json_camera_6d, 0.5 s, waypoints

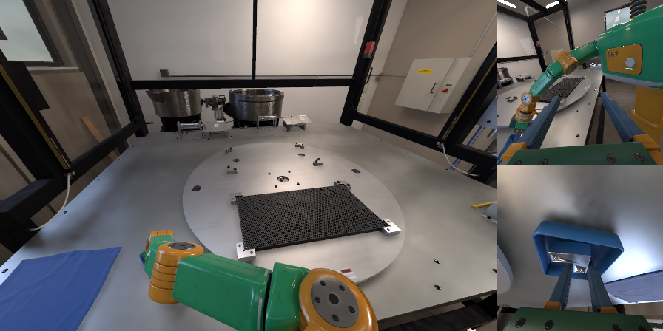R -328 322 594, -44 55 71, -60 41 -69, 25. L -273 284 177, 87 -19 45, 48 50 -72, 80. Camera 1483, 0 -86 -51
{"right": {"position": [-0.328, 0.322, 0.594], "rotation": [0.667, 0.728, -0.156, -0.604, 0.407, -0.686], "gripper": 0.025}, "left": {"position": [-0.273, 0.284, 0.177], "rotation": [0.093, -0.845, -0.526, 0.482, 0.500, -0.719], "gripper": 0.080}}

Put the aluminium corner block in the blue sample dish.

{"right": {"position": [-0.328, 0.322, 0.595], "rotation": [0.668, 0.728, -0.156, -0.604, 0.407, -0.685], "gripper": 0.036}, "left": {"position": [-0.273, 0.284, 0.177], "rotation": [0.094, -0.846, -0.526, 0.482, 0.500, -0.719], "gripper": 0.080}}
